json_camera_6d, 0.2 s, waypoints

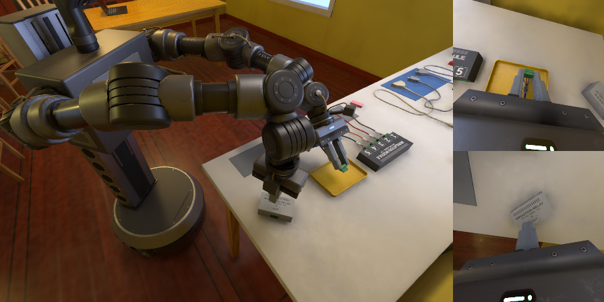R 121 117 551, 4 68 73, 80 41 -43, 0. L 329 36 623, 41 91 -1, -87 38 -31, 19. Camera 556, -5 -69 -72
{"right": {"position": [0.121, 0.117, 0.551], "rotation": [0.594, -0.604, 0.532, 0.803, 0.410, -0.432], "gripper": 0.000}, "left": {"position": [0.329, 0.036, 0.623], "rotation": [0.279, -0.133, -0.951, -0.870, 0.384, -0.309], "gripper": 0.019}}

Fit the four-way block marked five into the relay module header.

{"right": {"position": [0.121, 0.117, 0.551], "rotation": [0.580, -0.611, 0.539, 0.814, 0.400, -0.422], "gripper": 0.040}, "left": {"position": [0.329, 0.035, 0.623], "rotation": [0.279, -0.134, -0.951, -0.870, 0.384, -0.309], "gripper": 0.000}}
